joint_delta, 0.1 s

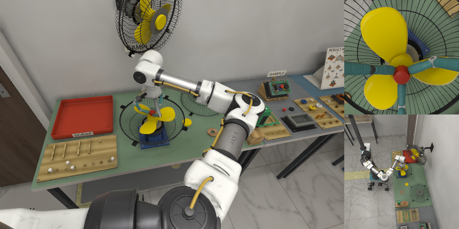R joints 87 42 -82 110 88 -96 47, 565 -151 957, 0 0 -100, 93 36 0, 24, tips 0 -18 166, 16 9 166, -16 10 166. Torso joints 348. Base. Camera -39 -154 1601, 69 -10 -72, -9 -99 6

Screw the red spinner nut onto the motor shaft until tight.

R498501502499500500858484t500510495i480490487m520493488 B500500500
